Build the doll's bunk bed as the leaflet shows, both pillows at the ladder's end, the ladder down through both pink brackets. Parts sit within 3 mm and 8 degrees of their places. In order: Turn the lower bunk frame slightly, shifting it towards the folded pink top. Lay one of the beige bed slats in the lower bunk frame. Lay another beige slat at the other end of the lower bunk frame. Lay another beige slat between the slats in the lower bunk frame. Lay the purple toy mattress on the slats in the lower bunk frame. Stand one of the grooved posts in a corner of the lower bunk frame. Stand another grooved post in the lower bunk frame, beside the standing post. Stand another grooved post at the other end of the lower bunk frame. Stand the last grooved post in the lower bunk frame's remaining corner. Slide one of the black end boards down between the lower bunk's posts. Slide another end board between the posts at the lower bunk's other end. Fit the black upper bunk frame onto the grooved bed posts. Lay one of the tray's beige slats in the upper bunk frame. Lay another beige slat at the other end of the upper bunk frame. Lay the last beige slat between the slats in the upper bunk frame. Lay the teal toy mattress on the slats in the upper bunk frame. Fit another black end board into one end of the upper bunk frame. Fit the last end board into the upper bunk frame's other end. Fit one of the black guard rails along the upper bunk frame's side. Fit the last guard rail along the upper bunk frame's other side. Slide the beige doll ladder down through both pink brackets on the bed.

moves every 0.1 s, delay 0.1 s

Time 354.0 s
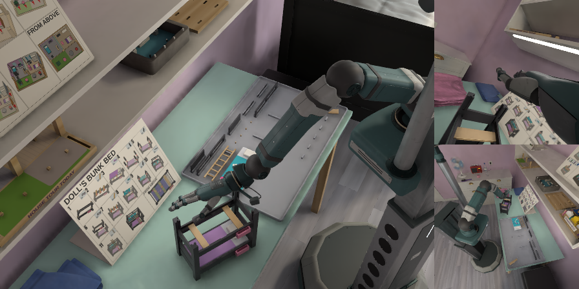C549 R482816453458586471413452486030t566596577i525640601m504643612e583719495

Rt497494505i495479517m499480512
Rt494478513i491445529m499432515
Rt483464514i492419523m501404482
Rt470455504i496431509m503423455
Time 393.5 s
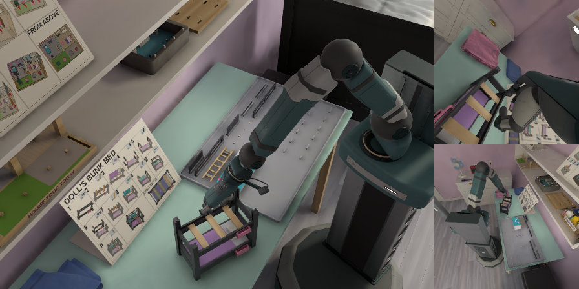C549 R496816459493598519415504448019t517523609i516572612m506543577e573691481

Rt499468512i505531509m498555545
Ri505520502m499554530
Rt498487499m500540510
Rt499494499i501502500m500519500
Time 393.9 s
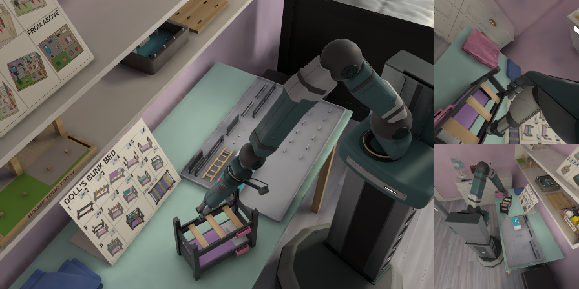C549 R496816459493598519415504448092t517492624i521605624m504593626e573691481

Rt499497499
hold
hold
Rm500501500 B500500501
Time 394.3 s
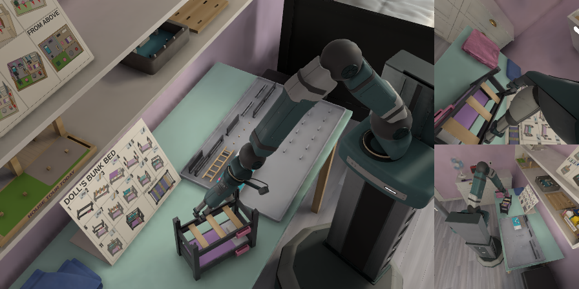C549 R496816459493598519415504448096t515487623i521604625m504606625e573691481

B496500511
B489500527
R501499500 B482499542
R502498500 B478499550
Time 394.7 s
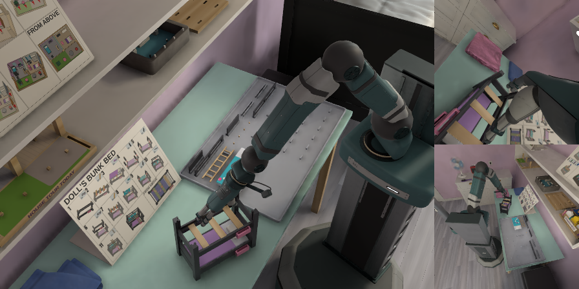C549 R501816452492598519418504443096t515488623i521604625m504606625e578691479

B477499552
B478499549
B482500542
B489500527
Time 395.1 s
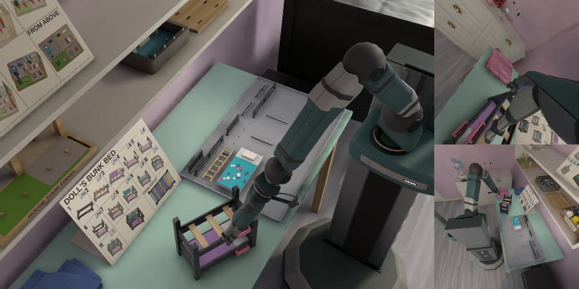C549 R519816438489598517429504430096t515488623i521604625m504606625e589691477

R499501500
hold
hold
hold
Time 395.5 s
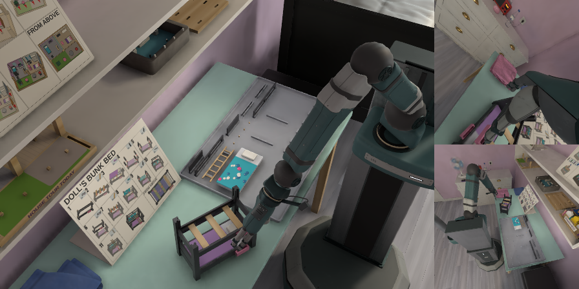C549 R522816436488598517431504428096t515488623i521604625m504606625e590691478

hold
hold
hold
hold
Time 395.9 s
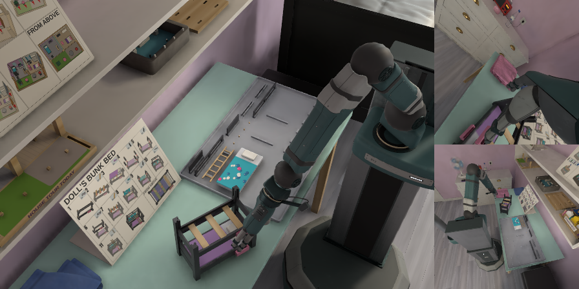C549 R522816436488598517431504428096t515488623i521604625m504606625e590691477

hold
hold
R490500520499507499500t500508502i500495501m500493500
R482500541498513499500i500495501m500489500
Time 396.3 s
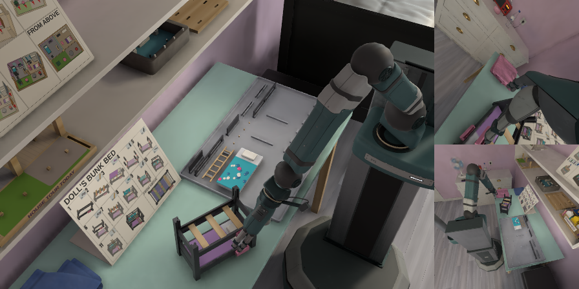C549 R522816436489598517430504428096t515488623i521604625m504606625e590691479

R480500551497516499500t500507501
R481500553497516499500
R483499553498516499500
R485499554498516499500i500504498
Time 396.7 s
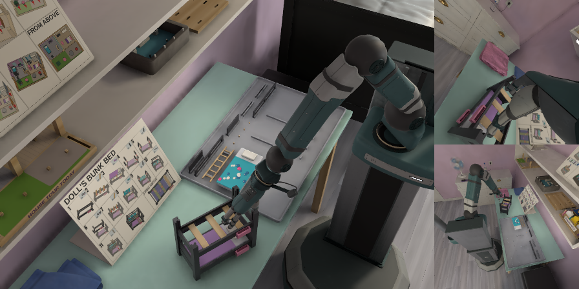C549 R514816457494599514415503447083t515497626i521595627m504596625e587690487

R487500556498516500500t500501499i500509498
R490500557498516500500i500506499m500499500
R493500557498516500500t500506501i500502500m500497500
R495500557498516500500t500501500i500500499m500500499
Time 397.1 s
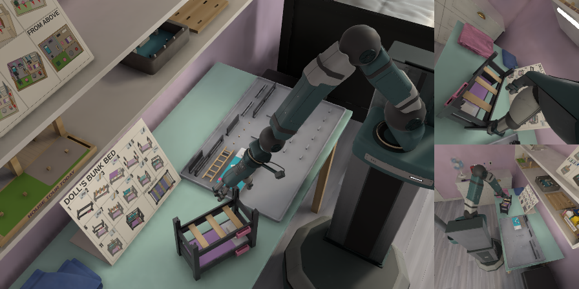C549 R510816480498599511405502468085t515498624i521600626m504595625e586689497

R498500557498516500500i500498500m500501500
R501500557497517500500i500501499
R504499557497517500500
R506499557498516500500
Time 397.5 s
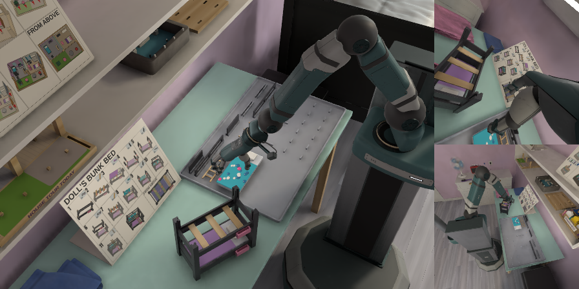C549 R510816503500600507400501493081t515499624i520595627m504596625e587689506

R509500557498516500500
R511500556498517501500
R514500555498517501500t500503500i501507498m500499500
R517500555498517501500t500507501i500504499m500498500
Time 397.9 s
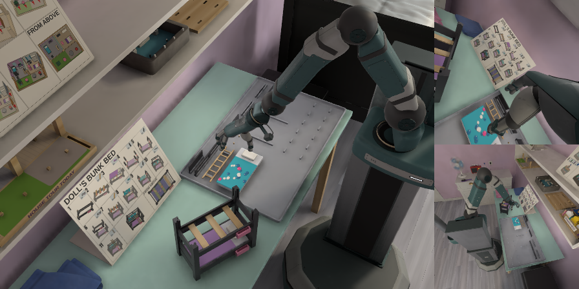C549 R514816526501600502402500517081t515499624i520595627m504596625e589688515

R520500554498517501500t500499500i501504498m500499500
R521502552498517501500m500501500
R521510546498515501500m500501500
R520519539498513500500i500504498
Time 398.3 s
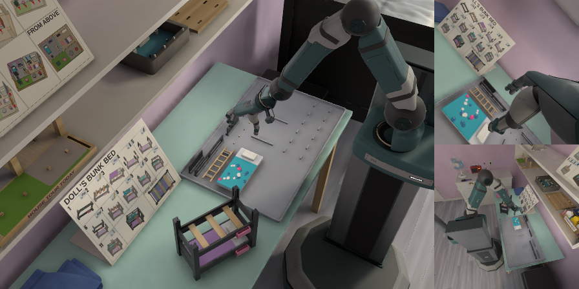C549 R522816547499600498409500541080t515500625i521595627m504595625e591688523

R514529527499508500500i500504498
R507535515500504500500i500506498
R503538507t500504501m500499500
R502538503t500509501i500503499m500497500
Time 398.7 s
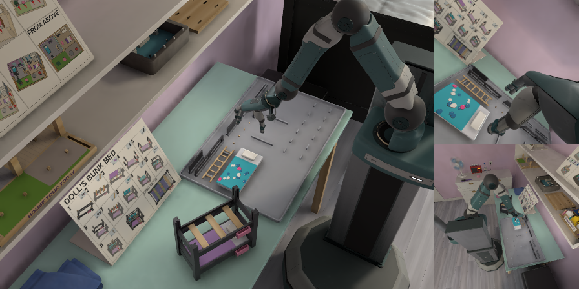C549 R527830556499600496414501551082t515499624i521596627m504595625e583697531

R501537501t500511501i500501500m500496500
R501537500
R500537500t500492499i500505498m500503500
R500537500i500503498
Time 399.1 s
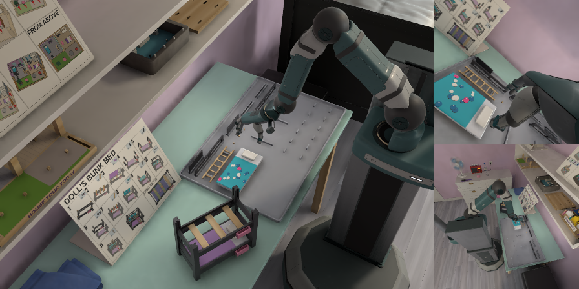C549 R528846556499600497414501551070t515509626i521596627m504592625e574710537

R500537501t500491499m500503500
R500534500
R501521500i500504498
hold
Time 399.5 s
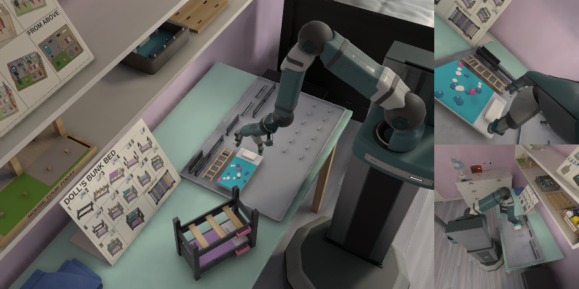C549 R528861556499600497414501551081t515499625i521595627m504595625e568722540

Rt500502500i500508498m500499500
Rt500506501i500505499m500498500
R500501500t500512501i501500500m500496500
R500507499t500519500i500490502m500494500
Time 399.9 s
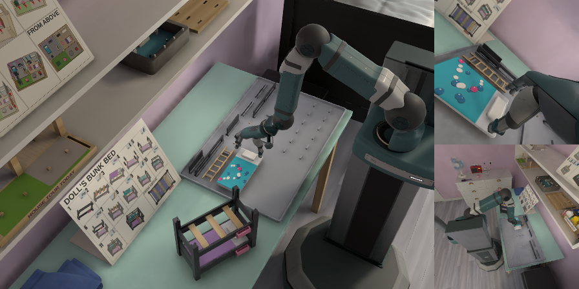C549 R528862557499600497414501551080t515502625i521600626m504594625e567722540

R500513499500500501500t501518499i500489502m500494499
R500515499t500488499i500500498m500504500
R501512499
R502509499t499500500m500495501
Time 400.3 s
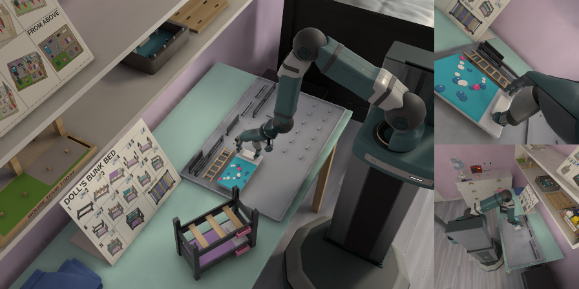C549 R528866556498600497414500551065t515512625i521591627m504591625e565727541

Rt500495499i500499499m500495500
Rt500496499i500495500m500495500
Ri500494500m500495500
Ri500494500m500495500
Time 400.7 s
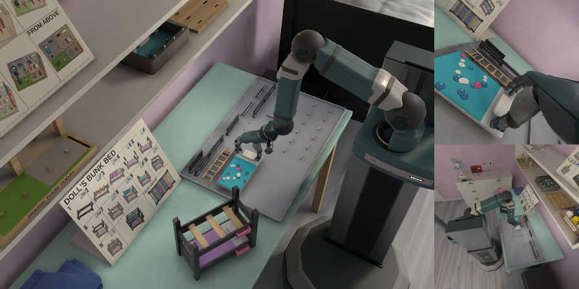C549 R528867556498600497414499551073t515503625i521591625m504589625e565728541

Rt500498500i500495500m500495500
Ri500494500m500495500
Ri500494500m500495500
Ri500495500m500495500
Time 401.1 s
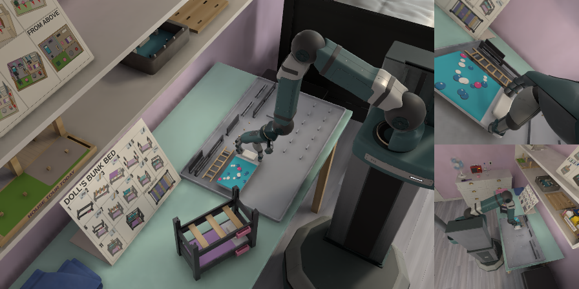C549 R528868556498600497414499551070t515499624i521585625m504585625e565728541

Ri500495500m500495500
Ri500495500m500495500
Ri500499500m500495500
Ri500501500m500495500
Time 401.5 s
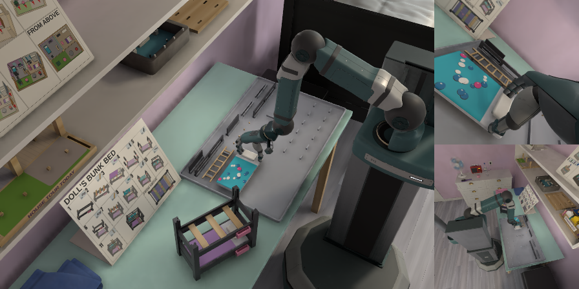C549 R528868556498600497414499551065t515499624i521579625m504580625e565728541

Rm500495500
Rm500499500
Rt501515501i500490499m500496499
Rt501531499i499481497m500492498
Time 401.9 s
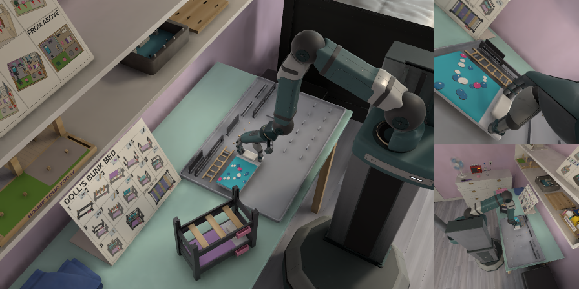C549 R528868556498600497414499551064t515500624i521580625m504578625e565728541

Rt502541494i499475494m500488497
Rt502535494
R500501500t503537492i500474493m500485497
R500500500t503537491i500473492m500484496
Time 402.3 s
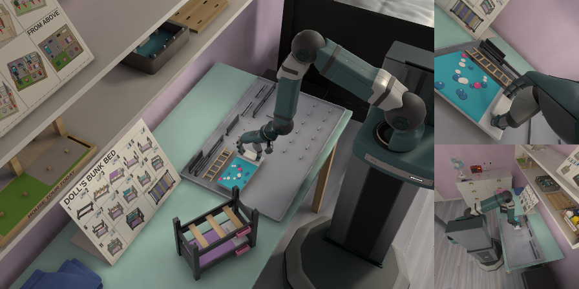C549 R528868556498600497414500551050t515510625i521575625m504575625e565727541

R500494500
R500486500i499474493m501486496
R500476500
R500468500
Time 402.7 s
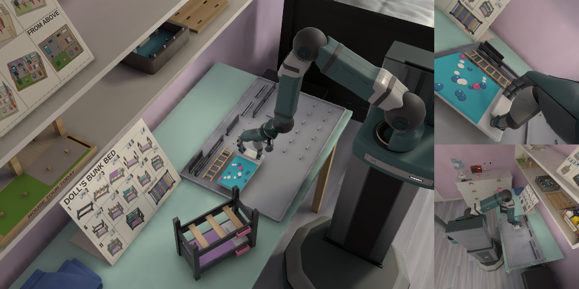C549 R528862556498600497414500551049t515509625i521573625m504573625e567722540

R499462500
R499457499
R500455499
R500455499
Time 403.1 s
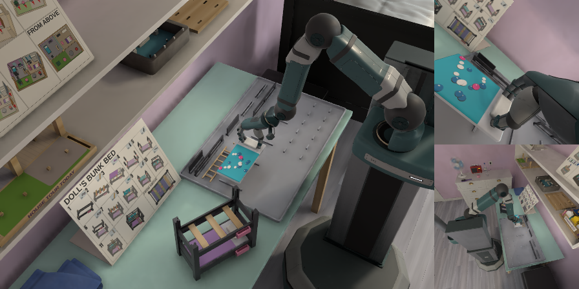C549 R528844556498600497414499551049t515509625i521573625m505573625e576707536

R499456499
R499455499
R499455499
R500456499
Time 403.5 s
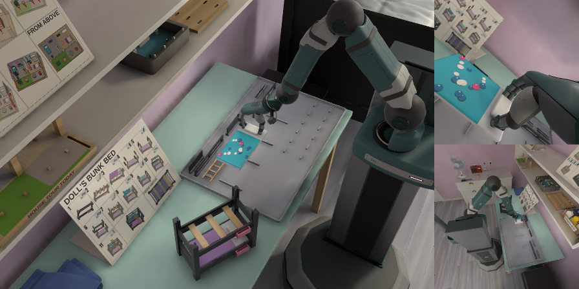C549 R528825556498600497414500551049t515509625i521573625m505573625e588692529

R500456499
R500458499
R499474499
R499491499
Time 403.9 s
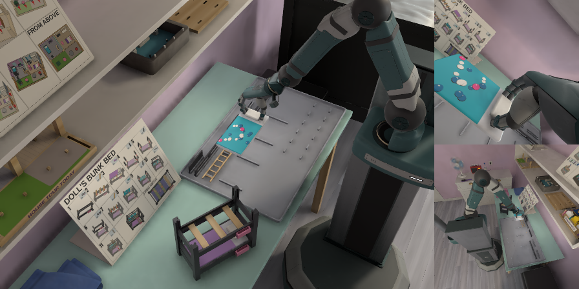C549 R528809556498600497414499551049t515509625i521573625m505573625e600684523

hold
hold
hold
hold
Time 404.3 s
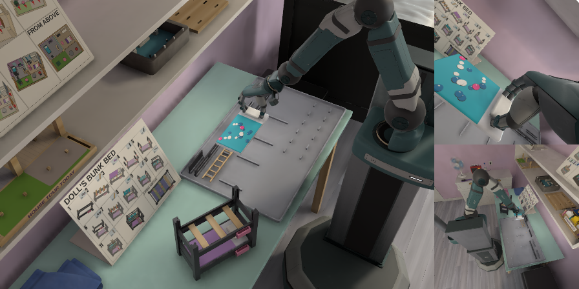C549 R528809556498600497414500551049t515509625i521573625m505573625e600684523

R500500499
hold
hold
hold
B504500501
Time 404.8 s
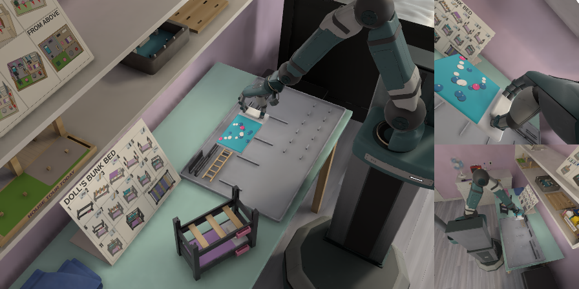C549 R528809556498600497414500551049t515509625i521573625m505573625e600684523

B511500503
B519500504
B527500506
B535500507
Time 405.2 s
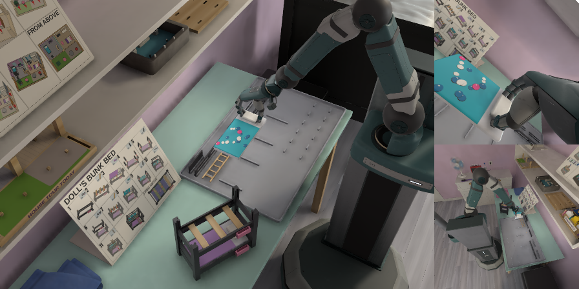C549 R524809548498600497413500549049t515509625i521573625m505573625e596684516

B541500509
B547500511
B553500514
B559501515
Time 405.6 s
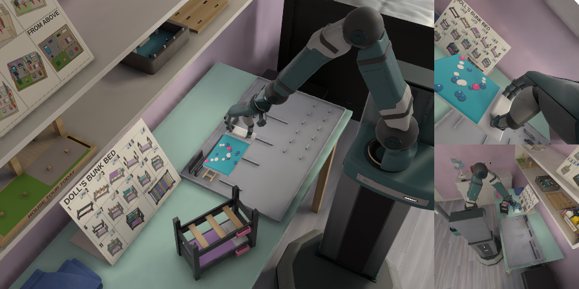C549 R512809527498600497411500547049t515509625i521573625m505573625e586684497

B563501517
B566501517
B569501518
B571501519
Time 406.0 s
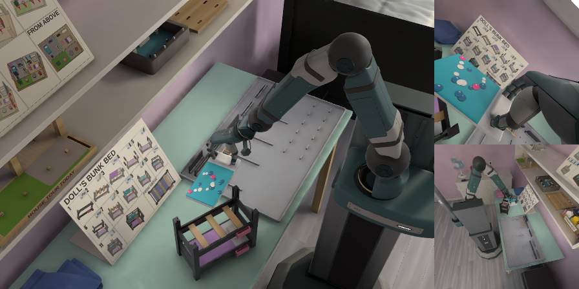C549 R498809495498600497409500542049t515509625i521573625m505573625e572684469

B572501519
R500499498 B571501520
B570501520
B569501519
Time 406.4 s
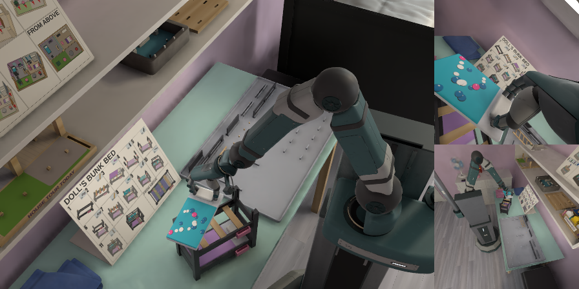C549 R483809460499600497407500536049t515509625i521573625m505573625e560683438

B566501518
B562501517
B558501515
B553501514
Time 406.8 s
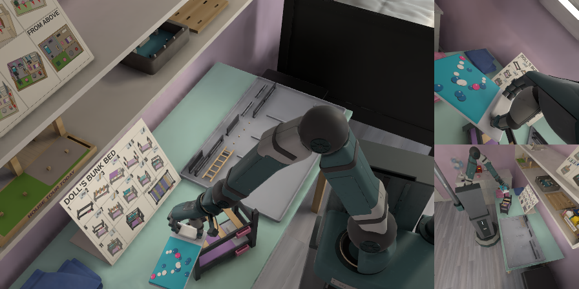C549 R473809428499600497405500531049t515509625i521573625m505573625e550683411

B547501512
R500500500 B541501510
B534500508
B526500506
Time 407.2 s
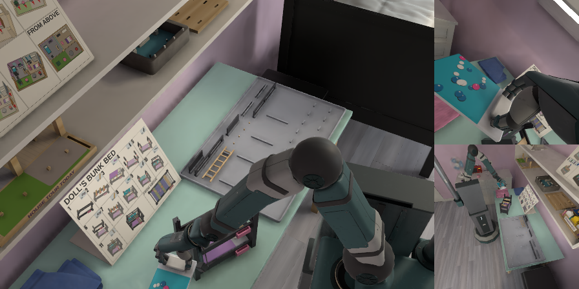C549 R467809406499600497404500528049t515509625i521573625m505573625e544684392

R500499499499500500500 B518500505
B510500504
B503500499
B497500488
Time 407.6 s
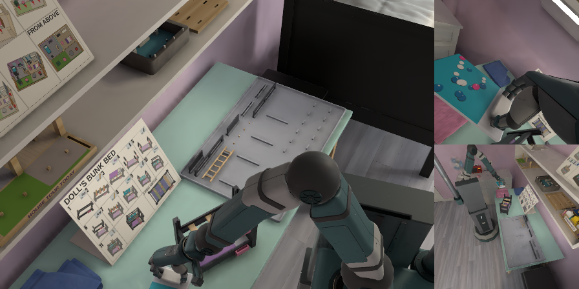C549 R465809401499600497404500528049t515509625i521573625m505573625e543683387

B492500471
R500500501 B487501455
B484501443
B483501437
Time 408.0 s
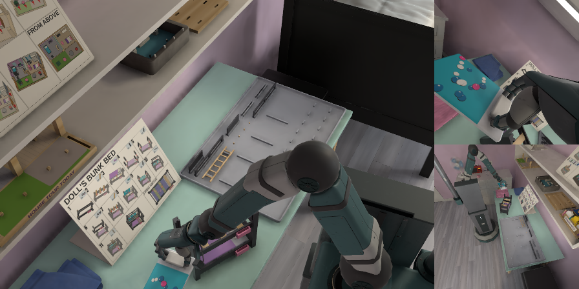C549 R469809421499600497408500540049t515509625i521573625m505573625e544684397

R500499499 B483501435
B484501439
B486501448
B490501462
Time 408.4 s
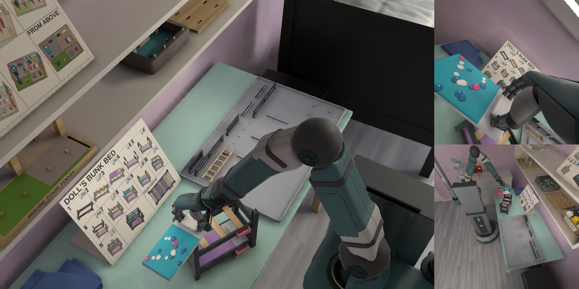C549 R479809448498600497417500556049t515509625i521573625m505573625e548684411

B494500479
R499500498
R499500498
hold
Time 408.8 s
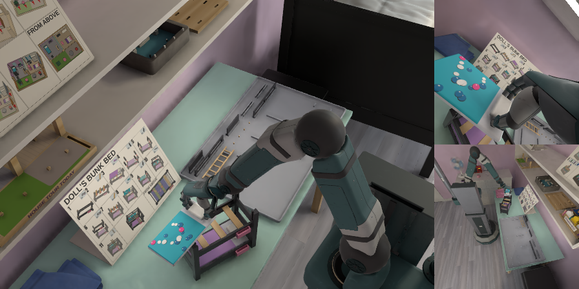C549 R481809453498600497419500559049t515509625i521573625m505573625e550684414

hold
hold
R518500510500506502500
R536501520500511503500
R544501524500513504500
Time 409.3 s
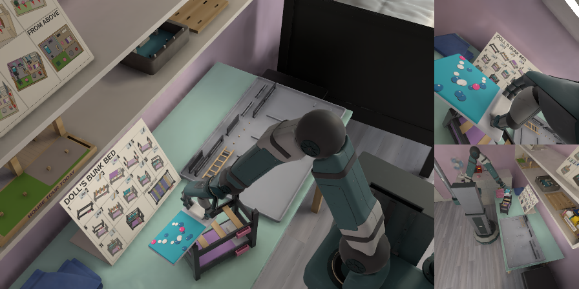C549 R486809456496600497423499563049t515509625i521573625m505573625e553682414

R545501524501514504500
R544502524501515504500
R541505523501514503500
R530514518500510502500
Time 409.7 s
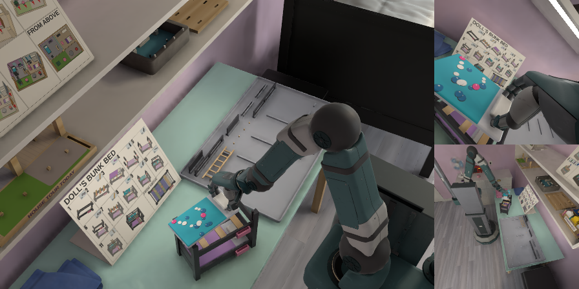C549 R504810465490599500438494578049t515509625i521573625m505573625e559681417

R517521510500505501500
R507515505500502500500
R503505502
hold
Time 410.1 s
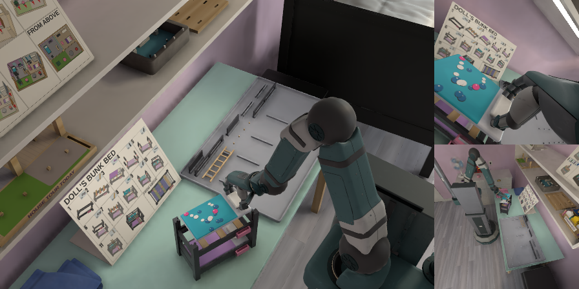C549 R511816469489599501444493582049t515509625i521573625m505573625e557684423

Rt503540491i499475492m499487496
hold
hold
hold
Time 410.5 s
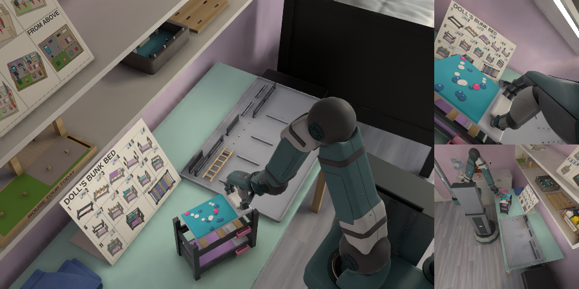C549 R511816469489599501444493582049t516509625i520573625m503573624e557684423

R499500500
hold
hold
hold
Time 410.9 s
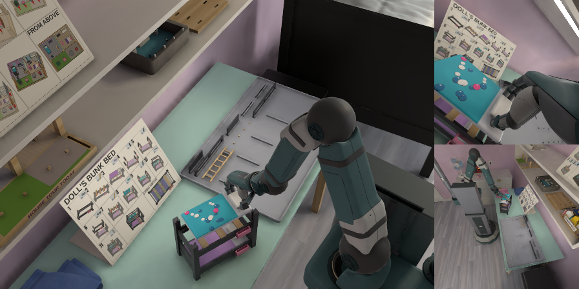C549 R511816470489599501444493582049t516509625i520573625m503573624e557684423

R498499500499499499500
R497499501498499498500
R497500501498499498500
R497501501498499498500
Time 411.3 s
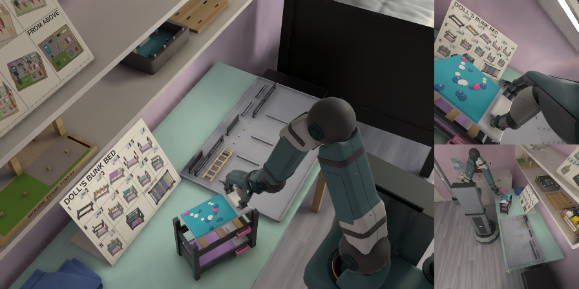C549 R510816470492600499443496582049t516509625i520573625m503573624e556684423

R498502500498499498500
R498502500
R499503500
R500503499
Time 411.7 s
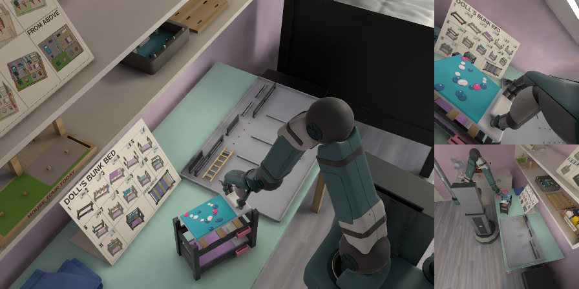C549 R510818470494600497442498581049t516509625i520573625m503573624e556685424

R500502499t502540491
hold
hold
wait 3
R500501499
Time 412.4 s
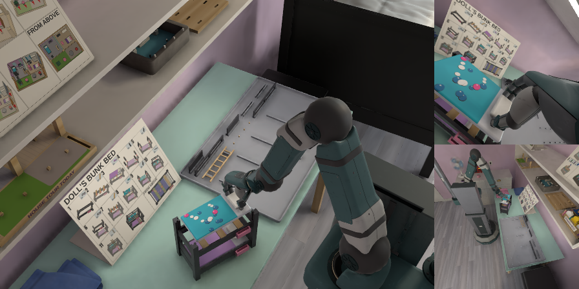C549 R510818470494600498442498581049t515509625i520573625m503573624e555685424

R500503499
R499503499
R499503499t501540491
hold
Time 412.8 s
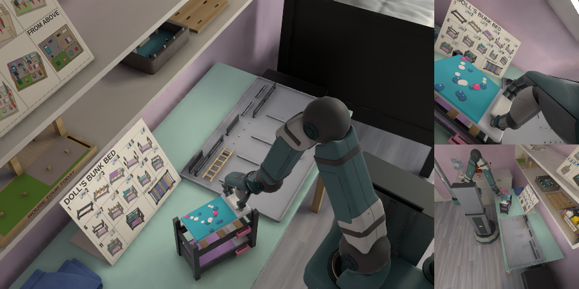C549 R510820470494600497442498581049t515509625i520573625m503573624e554686425

hold
hold
R499506500
R499513500
